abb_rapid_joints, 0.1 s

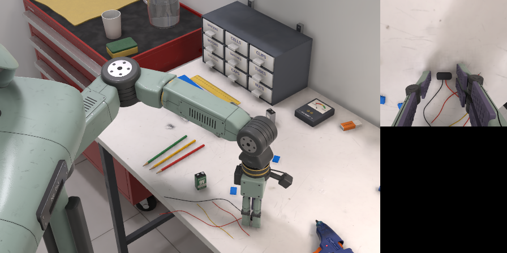R joints 20 99 93 101 82 85 -21, 399 -481 18, 1 0 -100, -99 16 -1, 43. Torso joints 574. Camera -553 -476 1061, 77 11 -63, 12 -99 -4
MoveAbsJ [19.7,99.1,93.0,101.1,81.9,85.4,-21.0], vmax, fine, tool0;
g_MoveTo 42.8;
Set_torso [574.4];

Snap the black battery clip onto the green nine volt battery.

MoveAbsJ [19.7,99.1,92.9,101.3,81.8,85.4,-21.1], vmax, fine, tool0;
g_MoveTo 15.8;
